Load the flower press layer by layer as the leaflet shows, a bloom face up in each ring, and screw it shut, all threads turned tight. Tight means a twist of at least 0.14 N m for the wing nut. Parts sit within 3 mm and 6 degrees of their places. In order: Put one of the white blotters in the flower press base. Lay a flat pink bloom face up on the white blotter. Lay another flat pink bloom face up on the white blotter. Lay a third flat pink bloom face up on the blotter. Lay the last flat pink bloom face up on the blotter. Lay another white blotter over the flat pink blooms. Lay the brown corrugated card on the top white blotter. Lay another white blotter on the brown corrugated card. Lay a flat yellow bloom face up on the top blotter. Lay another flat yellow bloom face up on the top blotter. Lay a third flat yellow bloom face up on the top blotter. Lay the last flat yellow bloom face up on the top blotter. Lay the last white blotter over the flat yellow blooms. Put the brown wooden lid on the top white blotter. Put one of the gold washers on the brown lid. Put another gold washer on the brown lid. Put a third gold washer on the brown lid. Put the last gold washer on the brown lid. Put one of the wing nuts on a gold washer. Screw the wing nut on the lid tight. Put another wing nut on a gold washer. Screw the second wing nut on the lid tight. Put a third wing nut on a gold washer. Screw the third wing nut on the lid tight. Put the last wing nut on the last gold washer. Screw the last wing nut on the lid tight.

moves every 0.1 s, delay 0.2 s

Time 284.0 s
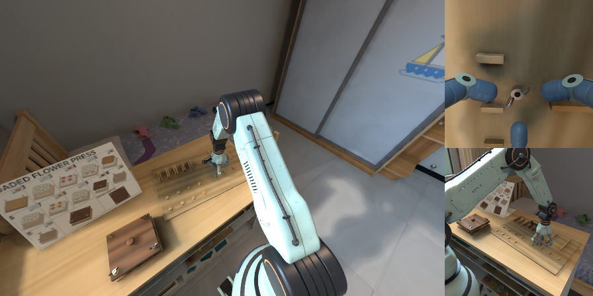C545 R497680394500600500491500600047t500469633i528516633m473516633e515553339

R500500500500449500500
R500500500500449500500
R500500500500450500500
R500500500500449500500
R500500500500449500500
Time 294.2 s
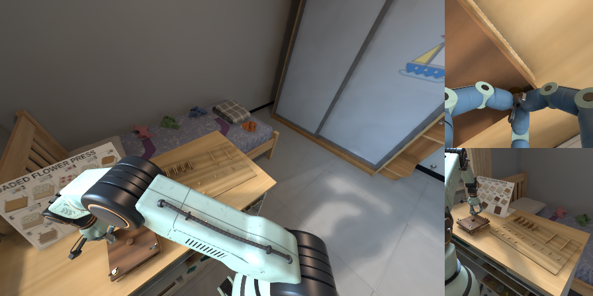C545 R388671301500600500424500565007t500485631i510505631m494505630e460562287

R500501498500554500500
R499501498501553500500
R499501498501554500500
R499500498500555500500
R499500498500554500500
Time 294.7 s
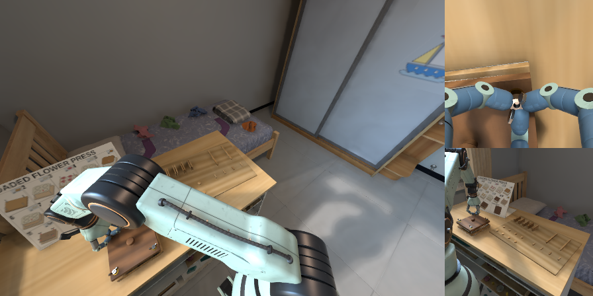C545 R389671301500600500517500599007t500485631i510506631m493505630e461561287

R499501498500554500500
R498501498500554500500
R498500499501550499500t500509495i490491492m505494496
R498500499501532499500t500503499i496497498m502498499
R499500500500513500500t500499500i501500500m499501500
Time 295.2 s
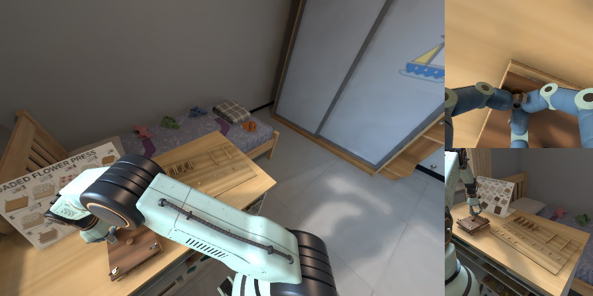C545 R390671300500600500594501535007t500485631i510506631m493505630e461561287

Rt500497500i503501500m497502500
R499499501500498500500t500500499i500499499m500500499
R497494501500478500500t500499500i501500500m499500500
R496489501500455500500t500491501i509505500m489506500
R497487500500446500500t500485502i517509500m480510500
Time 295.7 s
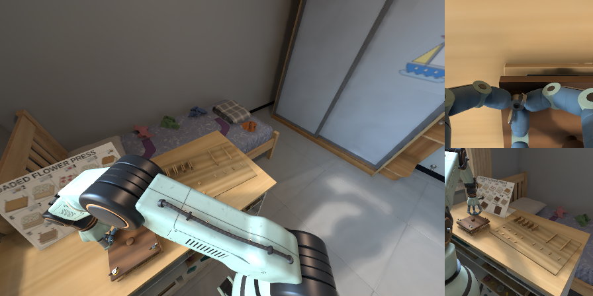C545 R390671300500600500600500507012t500483631i511507631m491507631e461561287

R499489500499445500500t500497501i510503500m490504501
R500494500499444500500t500493502i515506503m488506504
R500499500499445500500t500491508i516509514m485509515
R500500500500443500500t500483513i513508514
R500500500500445500500m490505509
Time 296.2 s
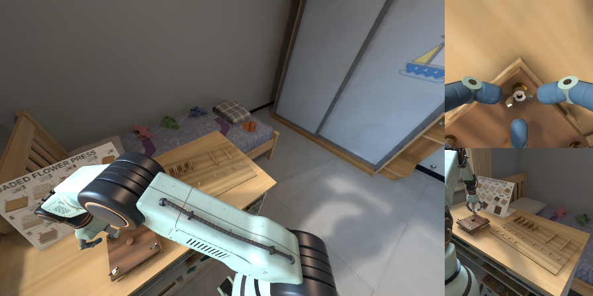C545 R389665300500600500542500591045t500471634i529516634m474515634e462559287

R500500500499444500500
R500500500499449500500t500497502
R500500500499468500500t500499499
R500500500500488500500t500499500
hold
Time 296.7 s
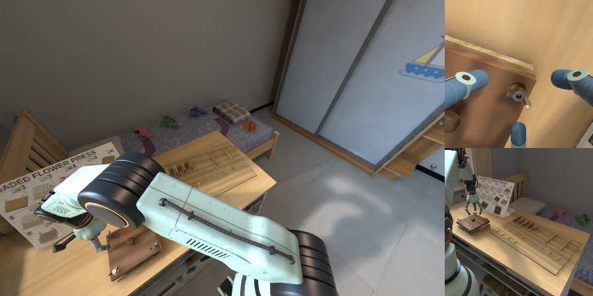C545 R389666300500600500452500588073t500456647i539523646m461522647e462559286

hold
R480500507
R464500514
R476502514
R495501512
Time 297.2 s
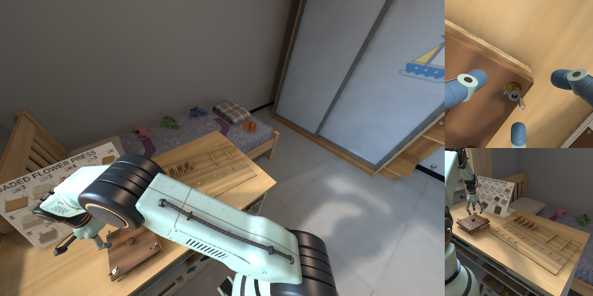C545 R385665301500600500443500582074t500455647i539523647m461522647e460562287

R500499512
R497499513
R497501514
R502501515
R508500512
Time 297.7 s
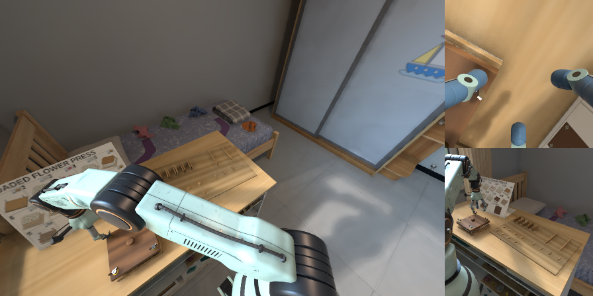C545 R379665308500600500443500582074t500455647i539523647m461522647e457572290

R512500508
R515500503
R516500498500500500500t500499500
R513500492t500498500
R509500487t500497500
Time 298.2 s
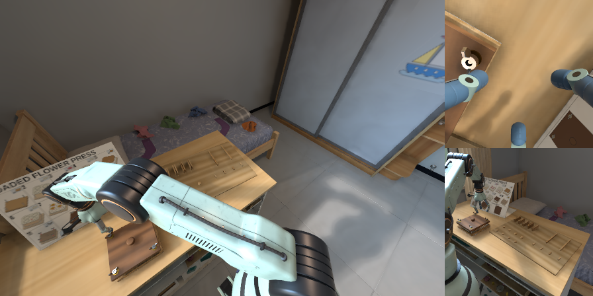C545 R383666314500600500443500582073t500457647i539523647m461522647e460568293

R502500484t500496500
R496500484
R491500487t500496500
R487500492t500496500
R485500498
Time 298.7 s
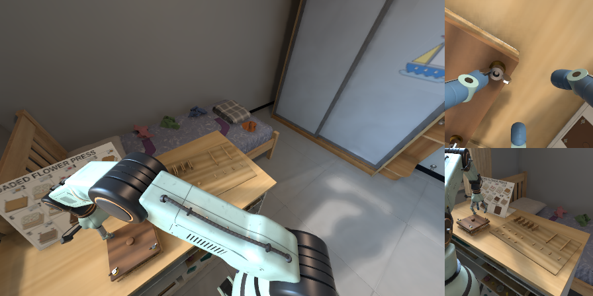C545 R386666307500600500443500582073t500456646i539523647m461522647e461563290

R485501504
R488501509t500502500
R492501513
R498500516t500505500
R504500515t500506500
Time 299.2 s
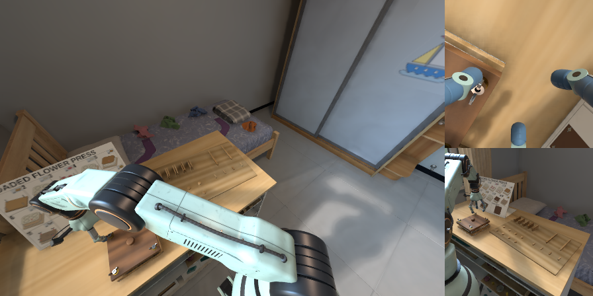C545 R379666307500600500443500582077t500450646i539523647m461522647e457571289

R510500512t500507500
R515501509t500506500
R517500503
R516500496
R512500490
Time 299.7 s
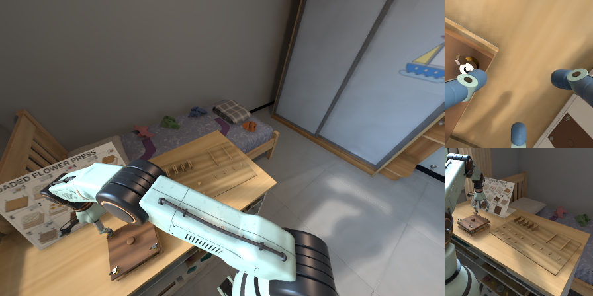C545 R382666314500600500444500583073t500457647i539523647m461522647e459570293

R507500485t500497500
R501500484t500495500
R495501485t500493501
R490501488t500493501
R486500493
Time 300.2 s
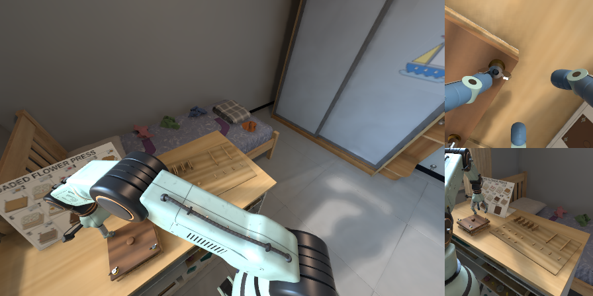C545 R387666308500600500443500582071t500460646i539523647m461522647e461563290

R484500500t500497500
R485501506
R489501511t500503499
R495500515
R501500516t500506499
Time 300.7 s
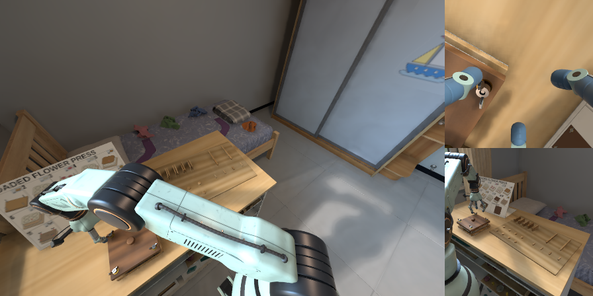C545 R380666306500600500443500582078t500450647i539523647m461522647e458570289

R506500514
R511500510t500506500
R515500507t500505500
R517500501
R515500494
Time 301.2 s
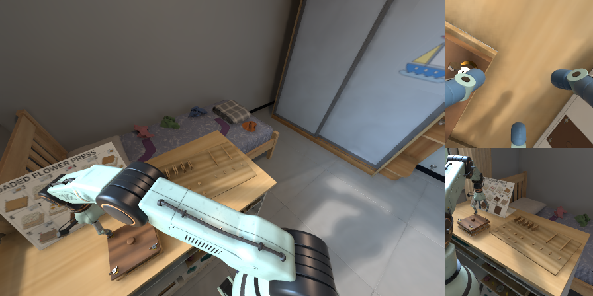C545 R381666313500600500444500583075t500454646i539523647m461522647e459571292

R511500488t500498501
R506501484t500496501
R499500484t500494501
R495500485t500493501
R498500486t500494501
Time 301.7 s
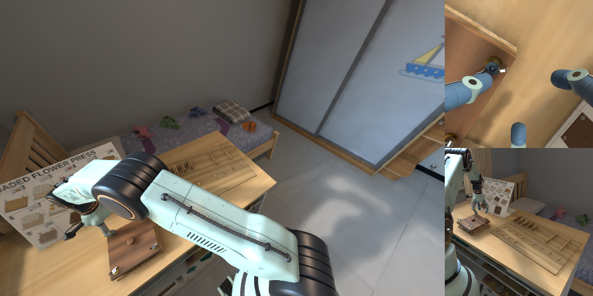C545 R387666309500600500443500582071t500460646i539523647m461522647e461563290

R504500486t500502495i495497494m505497494
R508500487t500500499i490494487m511494487
R508500489i490494487m511494487
R505500493t500498502i491494492m510495492
Rt500507497i499500502m500500502
